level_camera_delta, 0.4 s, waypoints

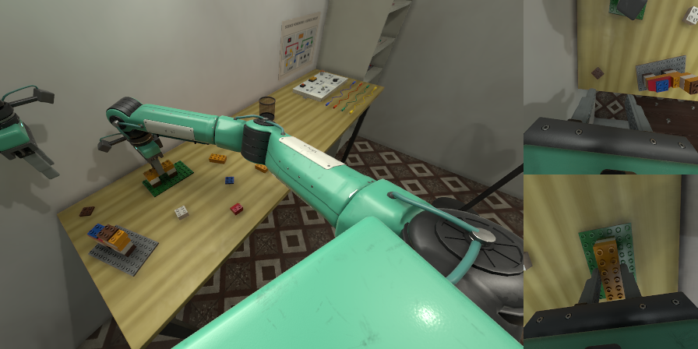R -361 483 475, 0 100 1, -73 -1 68, 31. L -517 336 332, 0 100 0, 73 0 -68, 48. Base. Camera 548, 0 73 68, 100 0 0

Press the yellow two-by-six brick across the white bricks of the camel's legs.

R500501499500500500519 L500500500 B500500500
